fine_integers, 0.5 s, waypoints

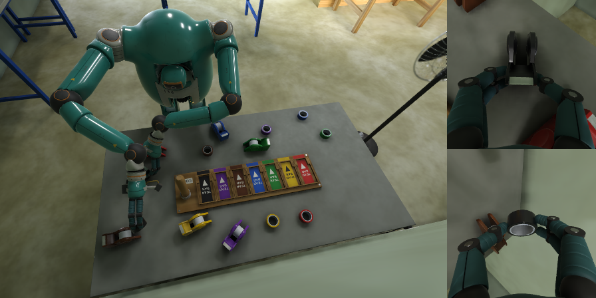R 728 -188 136, 82 -13 -56, 58 12 81, 44, tips 0 -30 145, 12 30 146, -12 32 146. L 486 -196 36, 47 -49 -73, -73 -69 0, 38, tips 0 27 145, 12 -28 146, -12 -28 146. Base. Camera 915 56 879, -49 12 -87, 19 98 3
72847,-18767,13645,15462,16336,6682,4392,0,-3049,14510,1151,2951,14645,-1151,3155,14636,48584,-19605,3568,24666,-10600,9653,3834,0,2731,14471,1151,-2822,14607,-1151,-2803,14604,0,0,0

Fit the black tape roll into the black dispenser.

70294,-19682,14938,24210,11620,9227,2862,0,-1249,14010,1151,1602,14342,-1151,1460,14237,48541,-19536,3183,24700,-10636,9622,2362,0,358,13661,1152,-841,14024,-1151,-899,14097,1,-8,-1
